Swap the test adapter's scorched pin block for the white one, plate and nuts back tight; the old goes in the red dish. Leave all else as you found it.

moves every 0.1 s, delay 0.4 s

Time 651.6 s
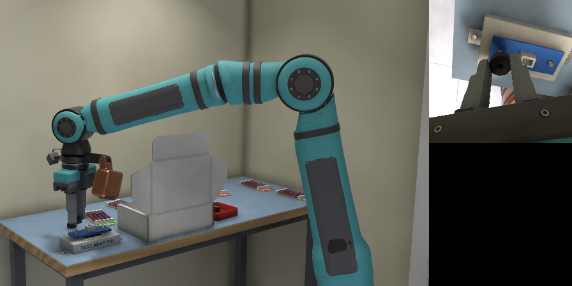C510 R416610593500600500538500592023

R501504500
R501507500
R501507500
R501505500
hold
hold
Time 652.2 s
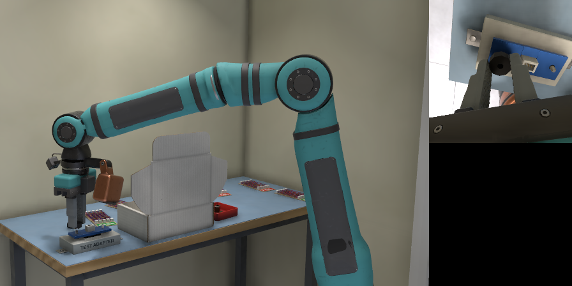C510 R415612593500600500538500593023

R501500500500522500500
R501500499500544500500
R501500499500562500500
R501500499500567500500
R501500500500568500500
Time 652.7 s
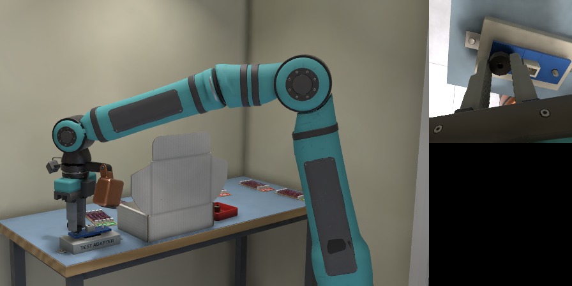C510 R415614593500600500538500592023

R501500500500568500500
R501500500500568500500
R501500500500568500500
R501500500500568500500
R501500500500567500500
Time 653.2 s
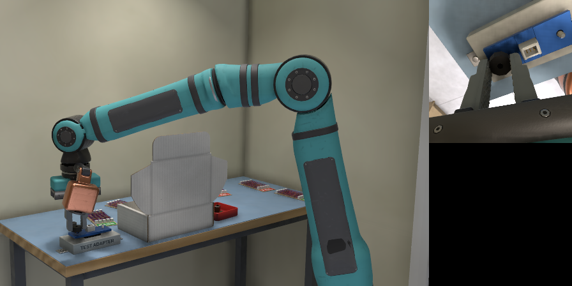C510 R415614593500600500596500528023

R501500500500567500500
R501500500500567500500
R501500500500568500500
R501500500500568500500
R501500500500568500500
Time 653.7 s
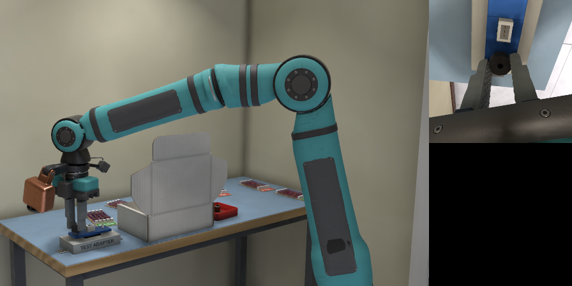C510 R415614593500600500575500434023

R501500500500568500500
R501500500500567500500
R501500500500567500500
R502500500500567500500
R502500500500568500500
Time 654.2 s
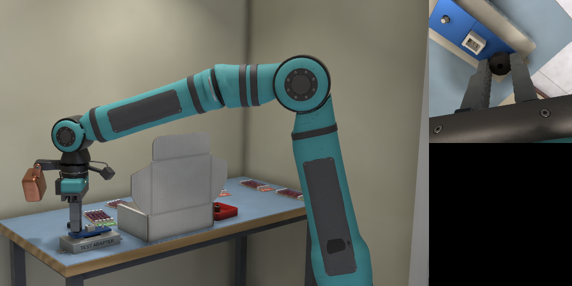C510 R415614593500600500494500400023

R502500500500568500500
R502500500500567500500
R502500500500567500500
R502500500500567500500
R502500499500567500500
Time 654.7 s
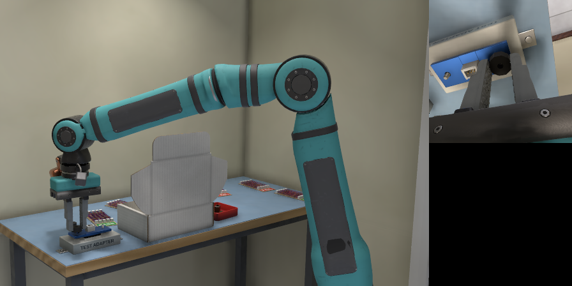C510 R415614594500600500408500460023

R501500499500559500500
R501500499500548500500
R501500500500530500500
R501500500500515500500
hold
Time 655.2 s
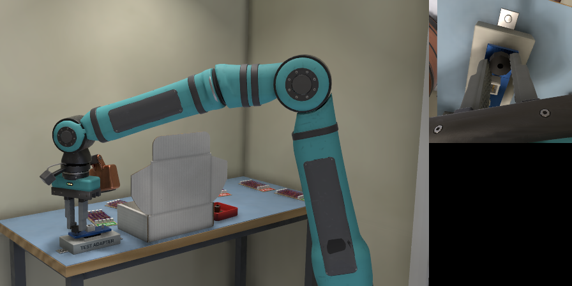C510 R415614594500600500412500547023

hold
hold
R501500500500500500510
R501500499500500500507
hold
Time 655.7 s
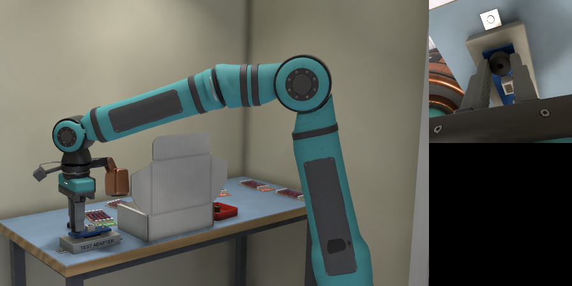C510 R415614593500600500442500581023

hold
R501497500500491500500
R501493500500470500500
R500490500500448500500
R500492500500436500500
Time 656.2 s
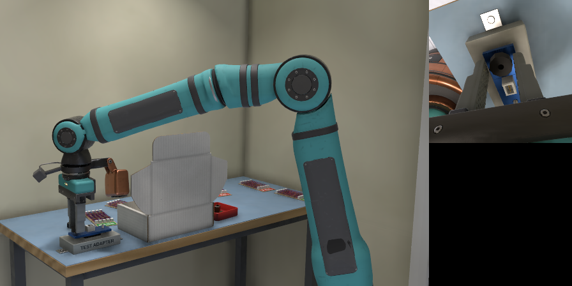C510 R415614593500600500442500581030

R501495500500432500500
R501498500500432500500
R501498500500432500500
R501499500500433501500
R501499500500433501500
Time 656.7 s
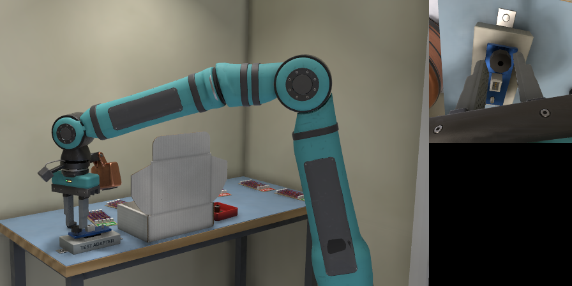C510 R415612593500600500403500526030

R501499500500433501500
R501499500500432500500
R501499500500432500500
R501499500500432500500
R501498500500433500500
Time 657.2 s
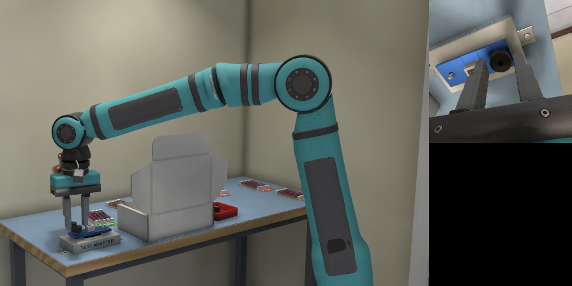C510 R415612593500600500427500432030

R501500500500435500500
R501504500500440500500
R501508500499450500500
R501506500499469500500
R501503500499486500470
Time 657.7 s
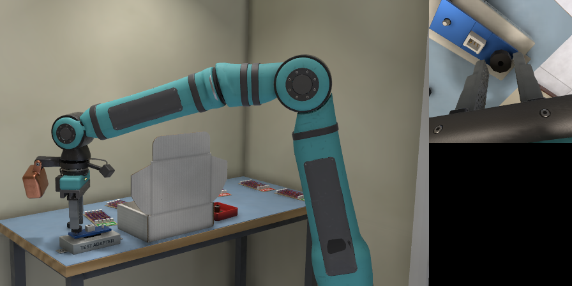C510 R415612593500600500518500402030

hold
hold
R501499499500500500500
R501499499500507500500
R501499499500526500500
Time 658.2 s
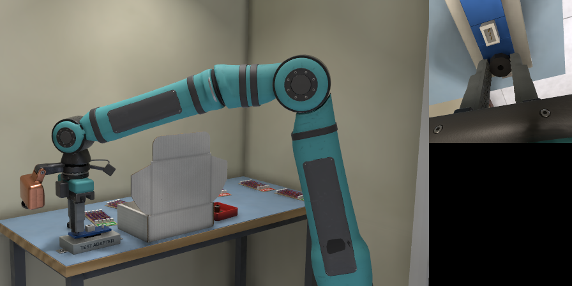C510 R415614593500600500560500420023

R501499500500548500500
R501499500500562500500
R501499500500567500500
R501499500501567500500
R501499500501567500500
R501499500501567500500
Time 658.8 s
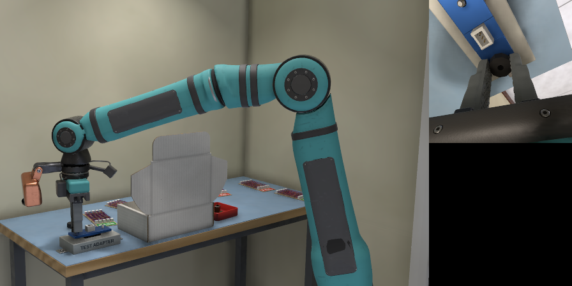C510 R415614593500600500519500402023

R501499500500567500500
R501499500500567500500
R501499500500567500500
R501499500500567500500
R501499500500567500500
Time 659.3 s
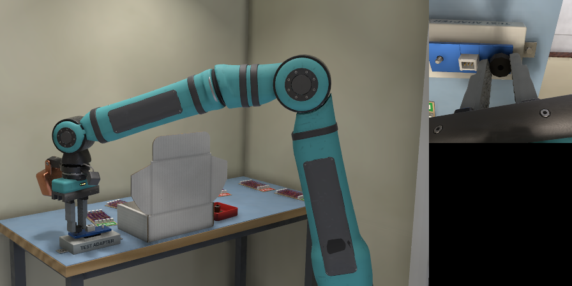C510 R415614593500600500435500424023

R501499500500567499500
R501499500500567499500
R501499500500561499500
R501499500500551500500
R502499500500535500500
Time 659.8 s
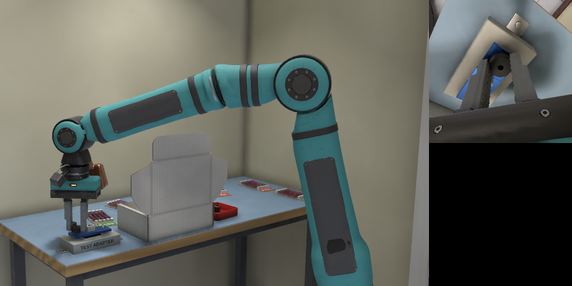C510 R415614593500600500403500523023

R502499500500519500500
hold
hold
hold
R502499500500500499510
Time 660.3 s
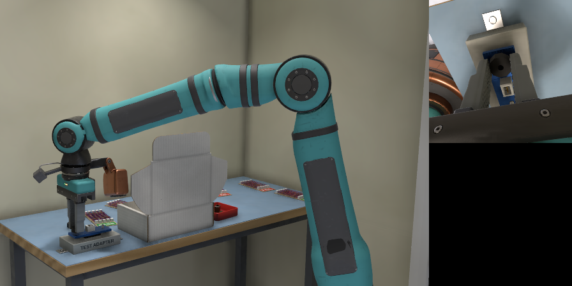C510 R415614593500600500440500580023

R502499500500500499507
hold
hold
R500498500500496501500
R500494500500477501500
R501490500500455500500
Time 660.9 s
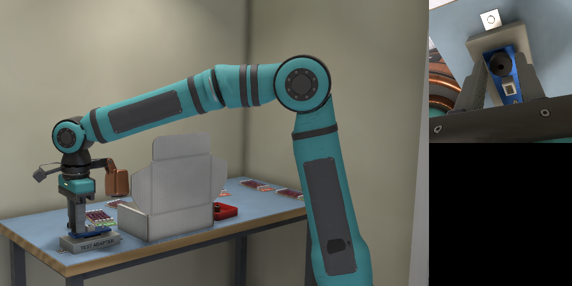C510 R415614593500600500442500581030

R501490500500438500500
R501494500500432500500
R501498500500431500500
R501499500500430500500
R501499499500431500500
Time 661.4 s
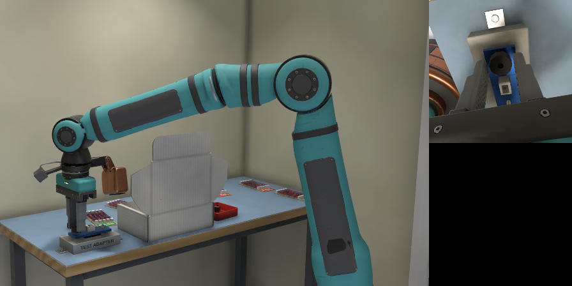C510 R415613593500600500419500559030

R501498499500431500500
R501498500500431500500
R501499500500431501500
R501499500500431501500
R501499500499431500500
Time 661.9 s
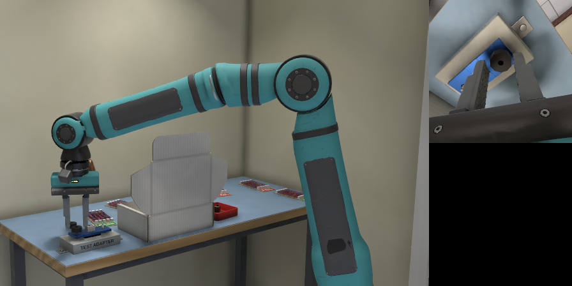C510 R415612593500600500408500461030

R501498500500431500500
R501499500500431500500
R501499500500431500500
R501499500500431500500
R501500500499433500500
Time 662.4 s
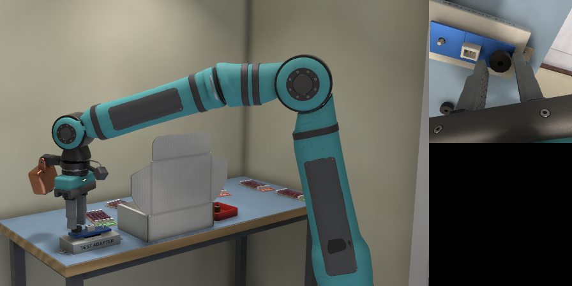C510 R415612593500600500487500401030

R501504500499439500500
R501507500499450500500
R500507500500469500500
R500503500500486500470
hold
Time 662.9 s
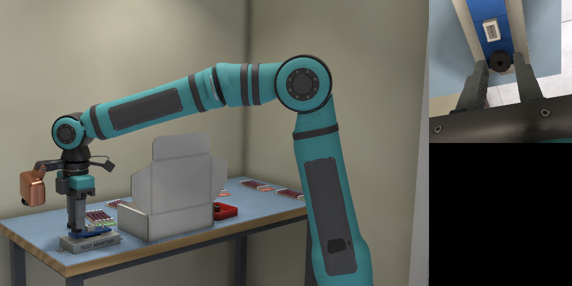C510 R415612593500600500577500437030

hold
hold
R501499500500507500500
R501499500500526500500
R501499500500547500500
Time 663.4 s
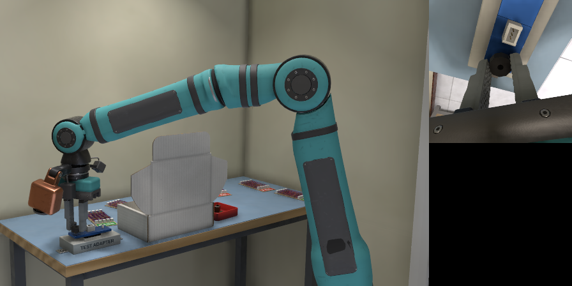C510 R415614593500600500595500469023

R501499500500561500500
R501499500500565500500
R501499500500566500500
R501499500500566500500
R501499500500566500500
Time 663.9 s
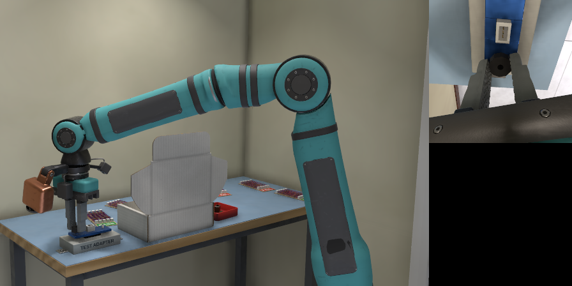C510 R415614593500600500579500438023

R501499500500566500500
R501499500500566500500
R501499500500567500500
R501499500500567500500
R501499500500566500500
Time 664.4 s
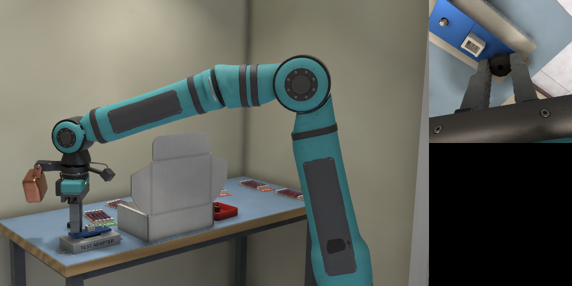C510 R415614593500600500482500402023

R501499500500566500500
R501499500500566500500
R501499499500566500500
R501499499500566500500
R501499499500566500500
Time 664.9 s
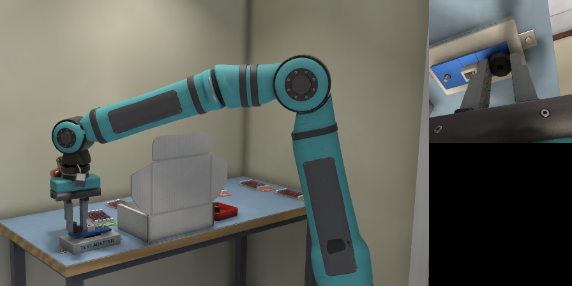C510 R415614593500600500408500461023

R501499500500563500500
R501499500500553500500
R501499500500540500500
R501499500500523500500
hold
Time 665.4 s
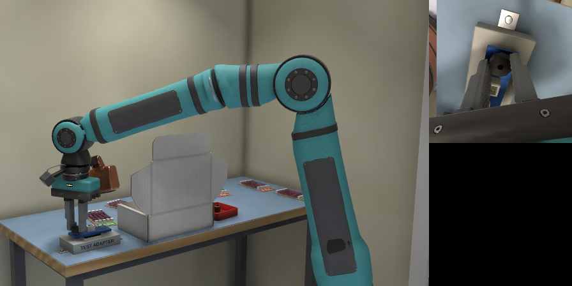C510 R415615593500600500416500555023

hold
hold
R501499500500500500510
R501499500500500500507
R501498500500499500500
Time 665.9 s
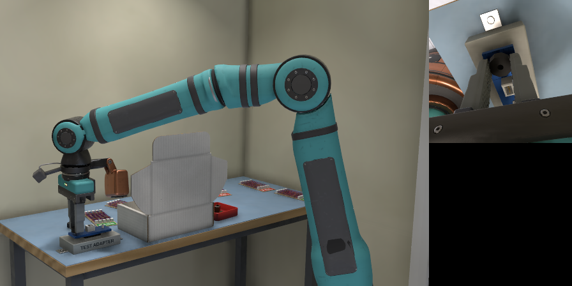C510 R415615593500600500441500581023

R501495499500483500500
R501491499500461500500
R501490500500442500500
R501493500500433500500
R501496500500431500500
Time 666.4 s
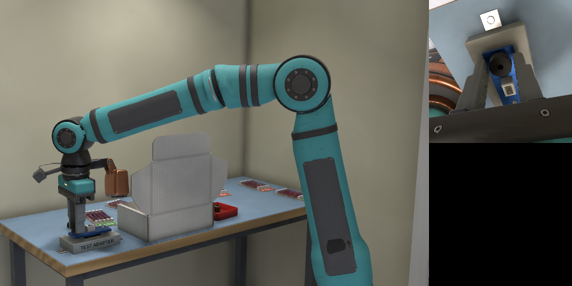C510 R415614593500600500438500579030

R501498500500431500500
R501499500500431500500
R501499500500431501500
R501499500500431501500
R501498500500431501500
